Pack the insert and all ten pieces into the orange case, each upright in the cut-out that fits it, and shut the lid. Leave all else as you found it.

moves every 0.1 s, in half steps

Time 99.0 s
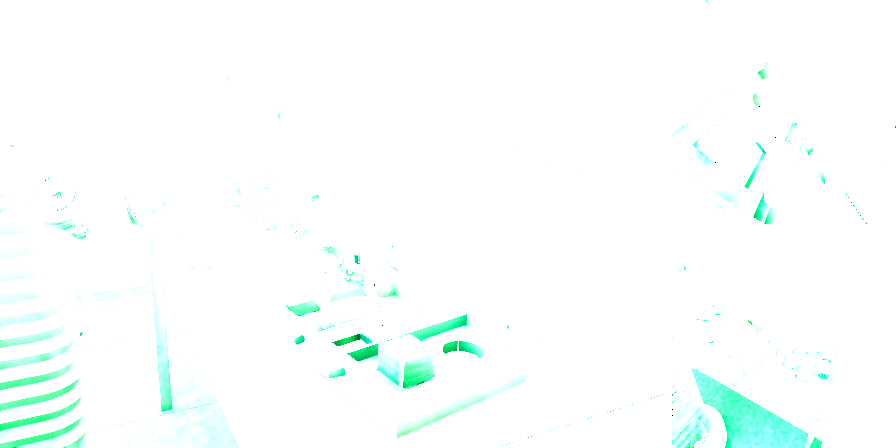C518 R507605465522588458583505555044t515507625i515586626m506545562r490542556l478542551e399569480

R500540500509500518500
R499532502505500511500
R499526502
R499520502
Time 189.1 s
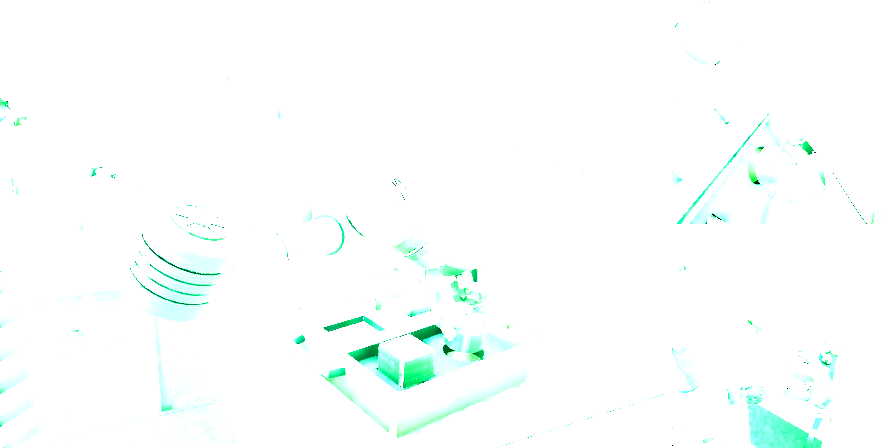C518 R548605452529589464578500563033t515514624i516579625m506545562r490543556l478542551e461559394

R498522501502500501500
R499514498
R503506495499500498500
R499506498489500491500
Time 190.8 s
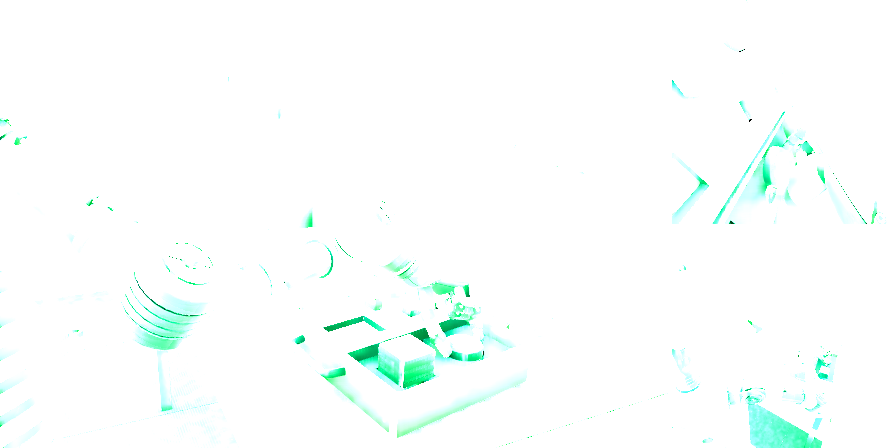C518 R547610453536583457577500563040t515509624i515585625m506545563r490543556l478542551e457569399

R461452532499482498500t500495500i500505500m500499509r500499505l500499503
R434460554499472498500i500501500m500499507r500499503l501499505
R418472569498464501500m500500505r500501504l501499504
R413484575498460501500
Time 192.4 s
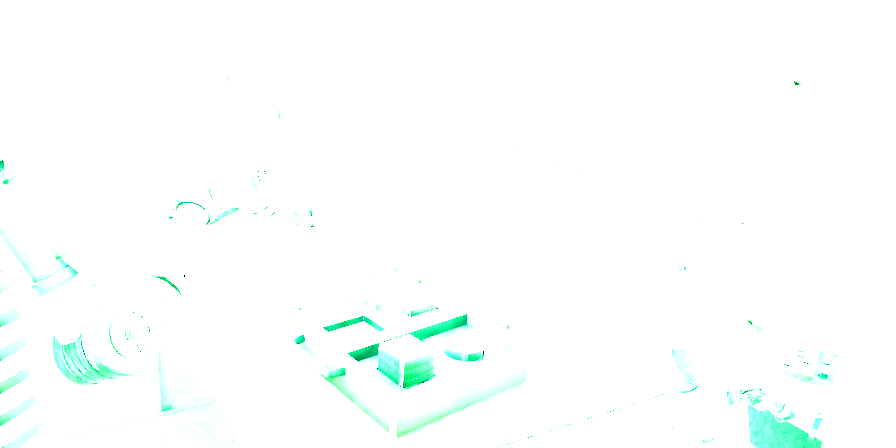C518 R485601510559580509485500599047t515504624i515590625m506544574r490540566l479539560e430595419

R413502575500458500500
R415502574502458499500
R420502571502462499500
R428502562500466500500
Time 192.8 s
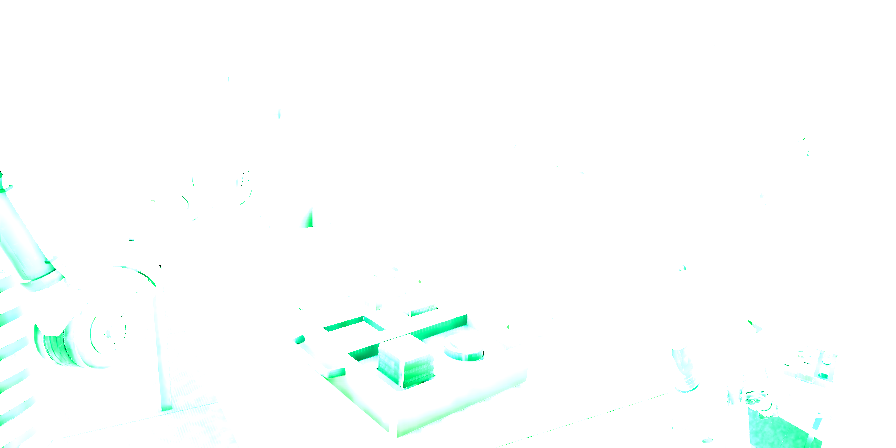C518 R468601525555580526458500591047t515504624i515590625m506544574r490540566l479539560e417600434

R441500550500474500500
R458500537500482500500
R476502519
hold
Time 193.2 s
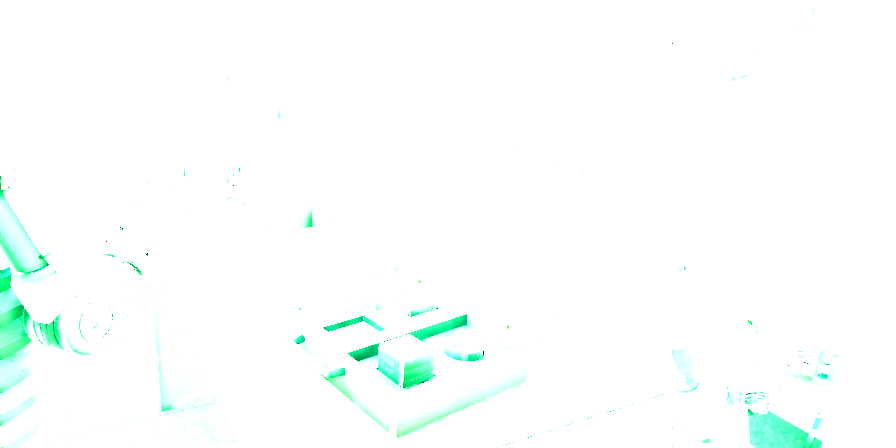C518 R459601533551580533446500584047t515504624i515590625m506544574r490540566l479539560e410599443

hold
hold
R498502501
B500500501
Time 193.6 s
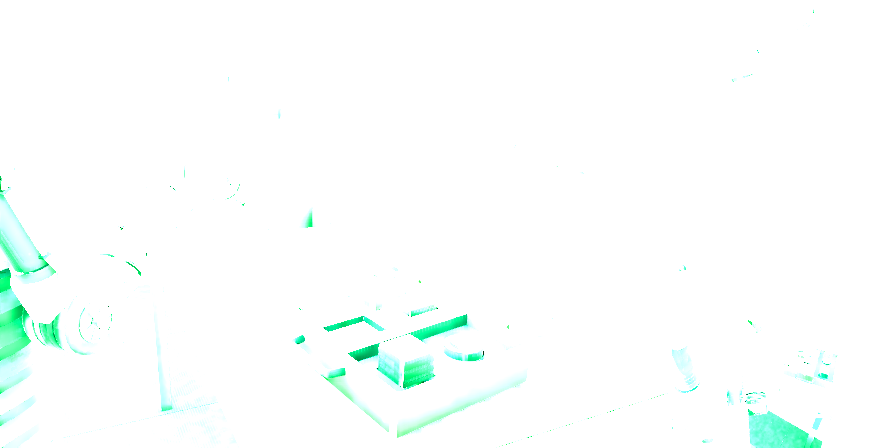C518 R459601533551580533446500584047t515504624i515590625m506544574r490540566l479539560e410600443

B502501509
B504503525
B507506543
B509508557
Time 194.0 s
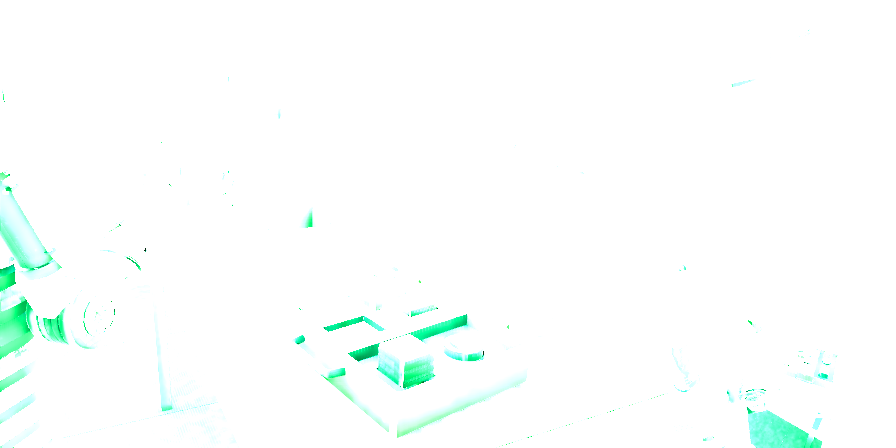C518 R452601542548580536440500580047t515504624i515590625m506544574r490540566l479539560e409600449

B510509564
B511510568
B510509565
B509508557
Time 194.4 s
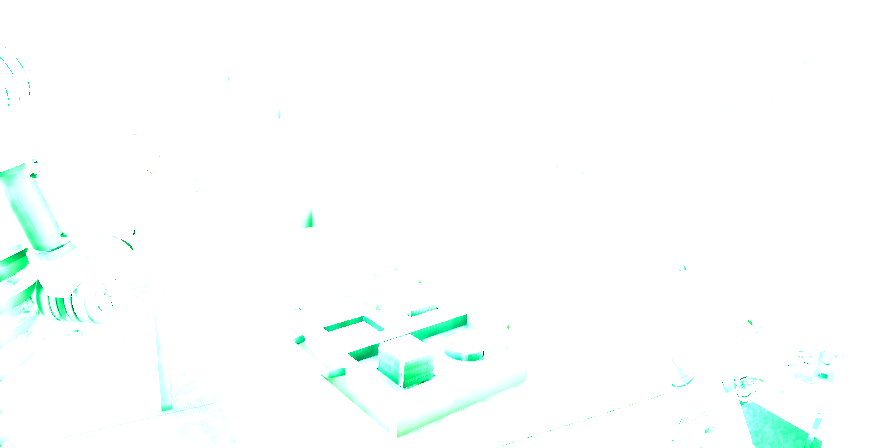C518 R428601566541580545426500567047t515504624i515590625m506544574r490540566l479539560e404600466

B507506544
B505504528
B502502513
B502501513
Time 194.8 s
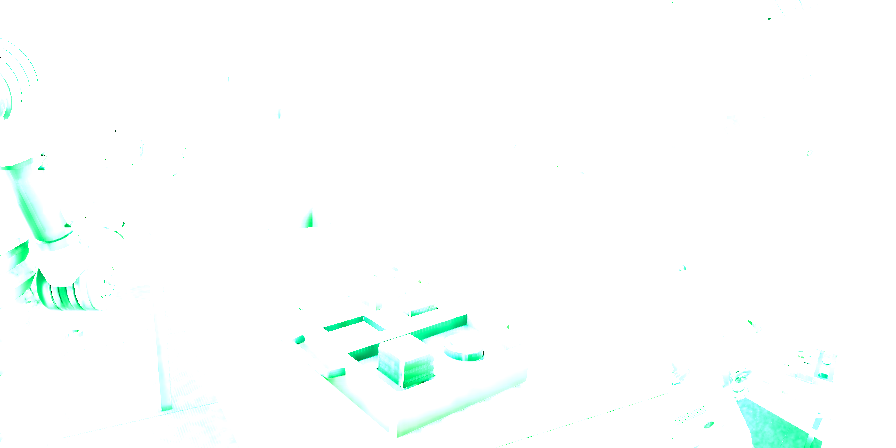C518 R415601575537580548420500560047t515504624i515590625m506544574r490540566l479539560e400600473

B505502527
B509503546
B512504559
B514505567
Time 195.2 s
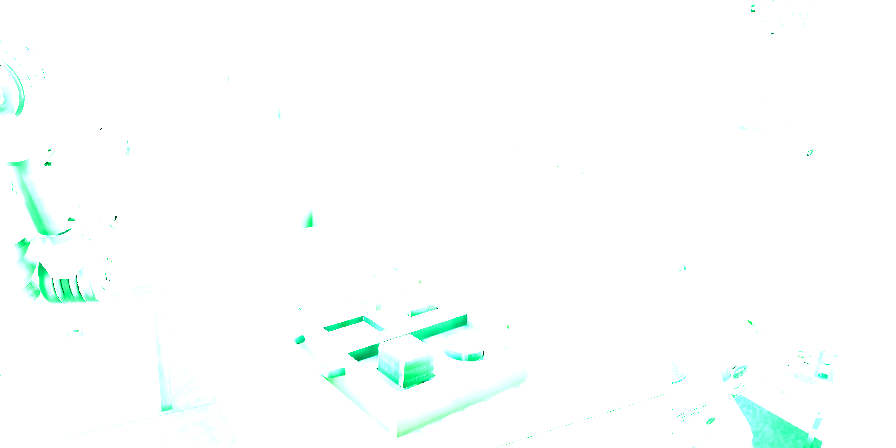C518 R399601585530580552414500550047t515504624i515590625m506544574r490540566l479539560e396600483

B514506568
B513506565
B511505555
B508503540
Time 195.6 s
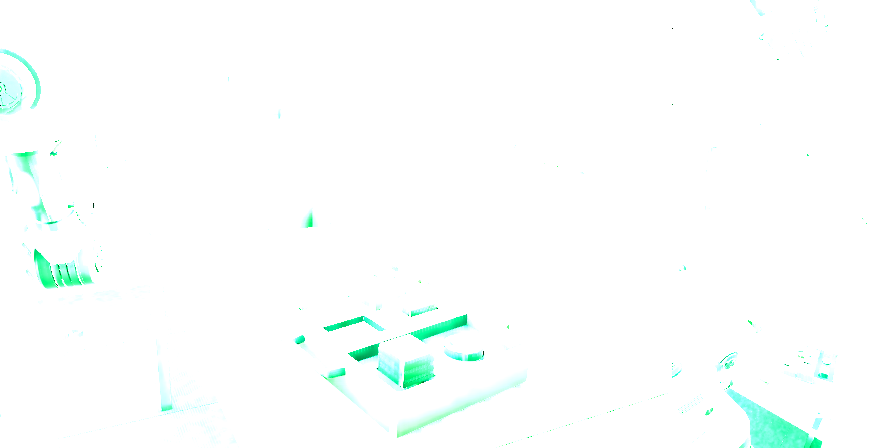C518 R371601598521580557406500534047t515504624i515590625m506544574r490540566l479539560e387600497

B504501523
hold
hold
hold
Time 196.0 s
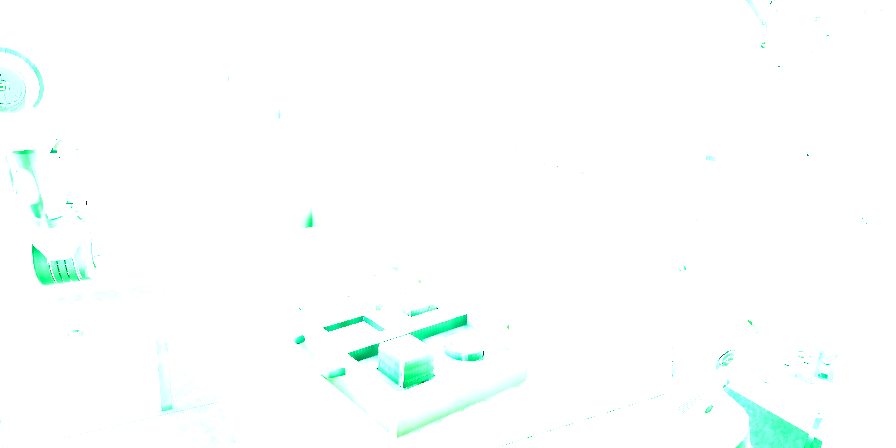C518 R365601600518580558405500530047t515504624i515590625m506544574r490540566l479539560e385600500

hold
hold
R513504517
R532506539
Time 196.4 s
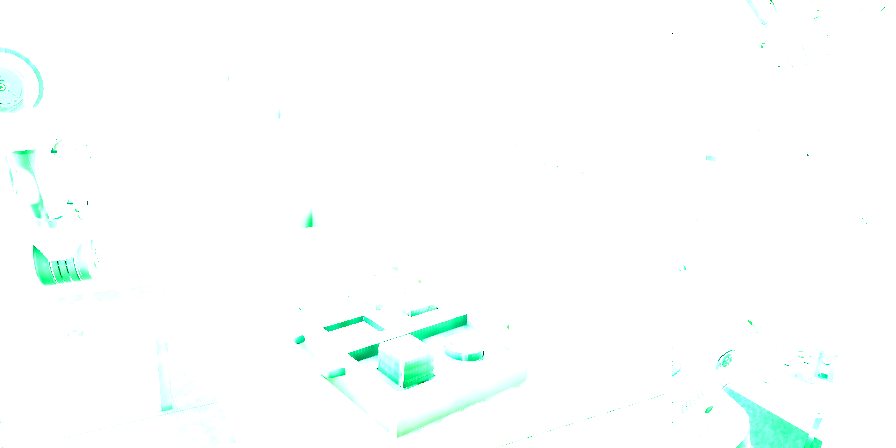C518 R366601601518580558405500530047t515504624i515590625m506544574r490540566l479539560e386599500

R550508560
R558508571
R564508578
R564508578
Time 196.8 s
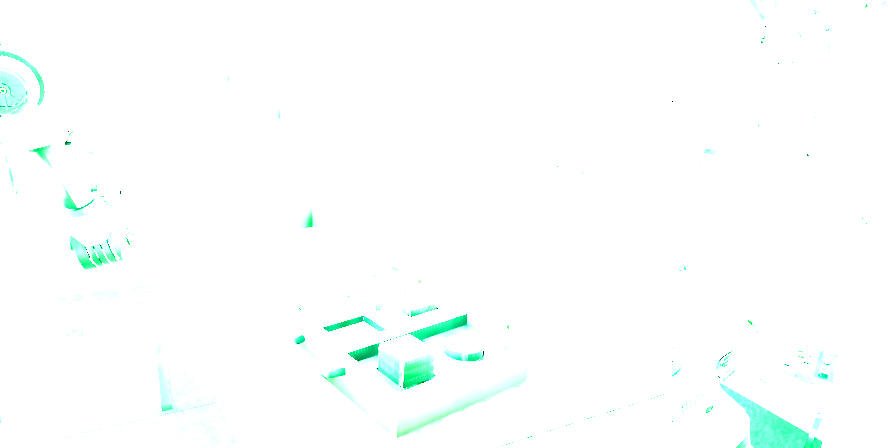C518 R377602615518580557405500530047t515504624i515590625m506544574r490540566l479539560e399594510

R564510578
R563510576
R557508569
R550506560502500499500
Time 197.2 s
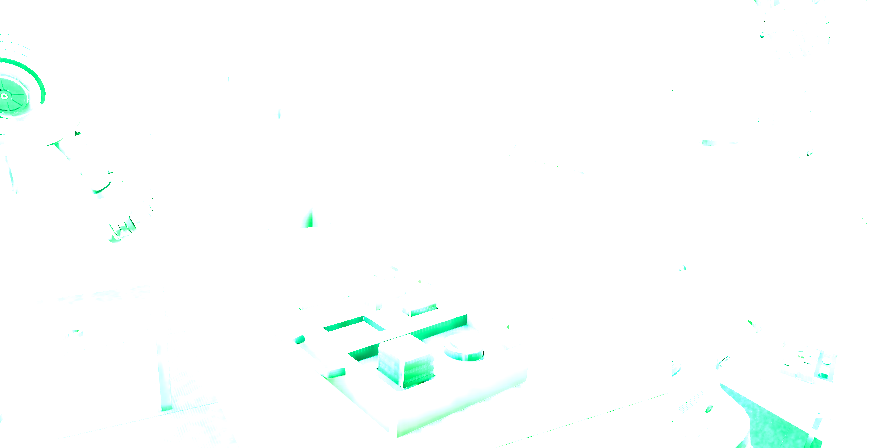C518 R390604630518580557405500530047t515504624i515590625m506544574r490540566l479539560e405585522

R538506545
R525504530
R513502515
hold
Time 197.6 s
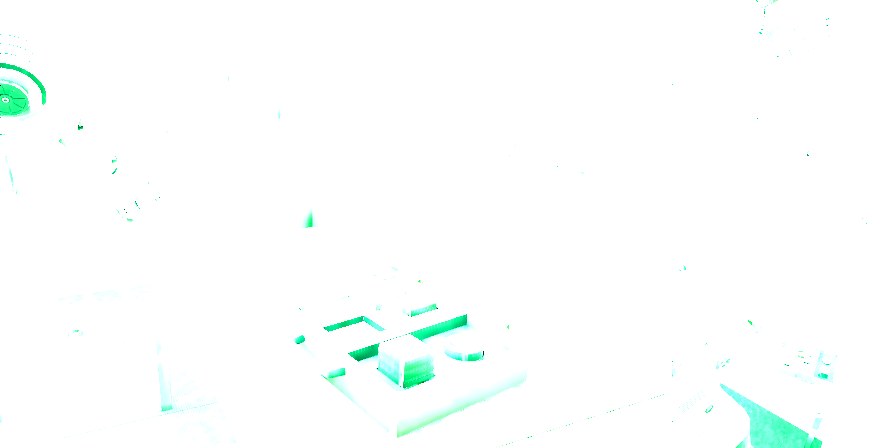C518 R396605638518580558405500530047t515504624i515590625m506544574r490540566l479539560e406580528

R500500500
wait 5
R497500497
hold
hold
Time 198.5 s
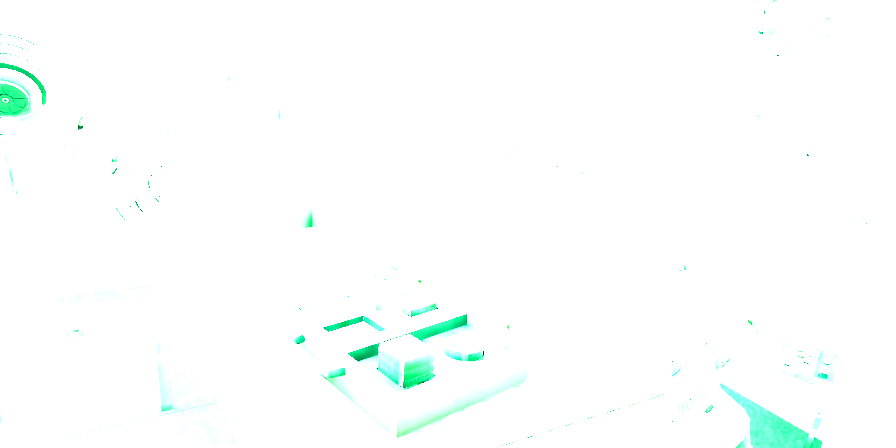C518 R396605638518580558405500530047t515504624i515590625m506544574r490540566l479539560e406580527

hold
R502524506
R504548513
R505560517
R505556517
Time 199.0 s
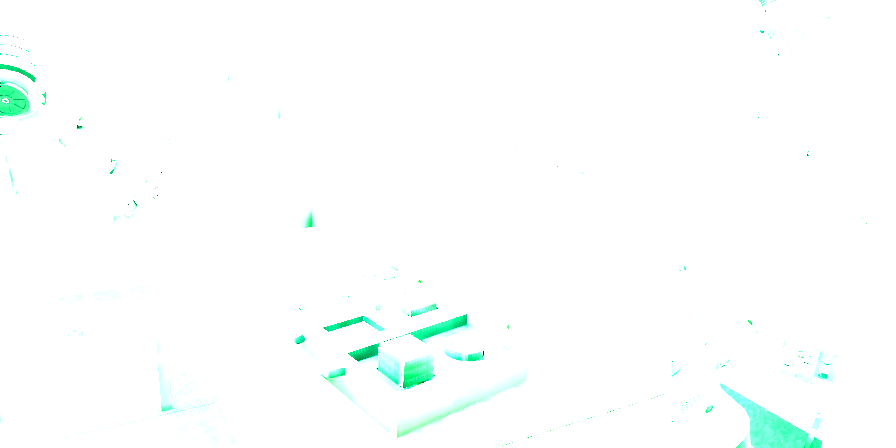C518 R397612640518580558405500530047t515504624i515590625m506544574r490540566l479539560e404579529

R504544513
R502532508
hold
R500506500
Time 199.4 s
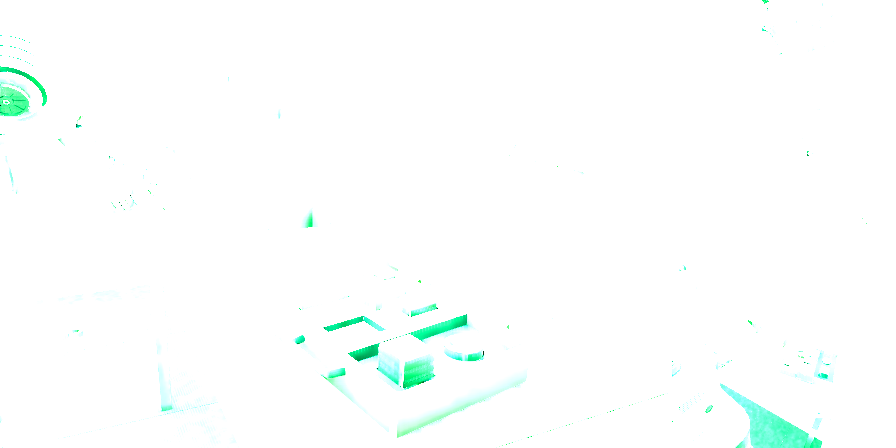C518 R398619642518580558405500530047t515504624i515590625m506544574r490540566l479539560e403577531

hold
R498500499
hold
Rt500513500i500487500
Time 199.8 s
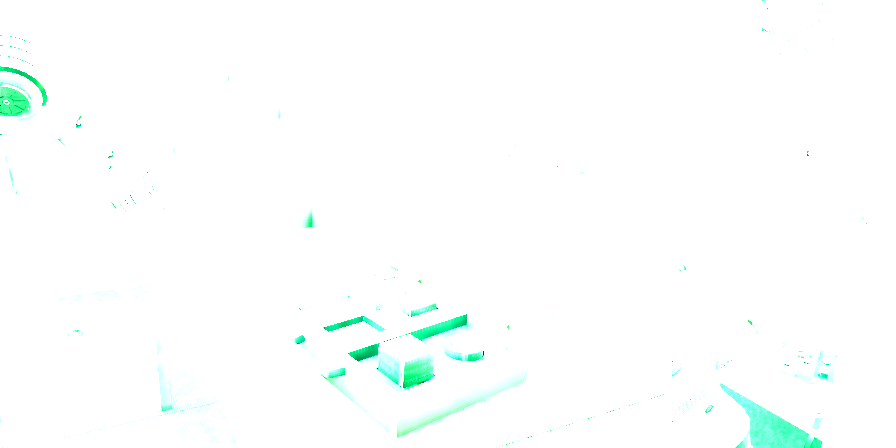C518 R398619643518580558405500530047t515504624i515589625m506544574r490540566l479539560e402577531

hold
Rt500512500i500488500
Rt500499500i500499500
Rt500504500i501493500
